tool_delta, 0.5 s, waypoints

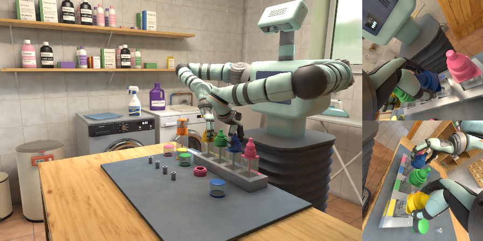R 121 278 1090, -1 100 0, 2 0 -100, 44, tips 10 12 104, 19 68 106, 4 69 105. L 203 277 952, -1 100 0, -67 -1 -74, 53, tips 13 -6 105, 18 -72 105, 3 -72 105. Base. Camera 1284, 0 19 98, 100 0 0

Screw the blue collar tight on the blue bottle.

R499500500500500501501t500499500i500501500m500501500 L500500501500500471507t500504500i500496500m500496500 B500500500
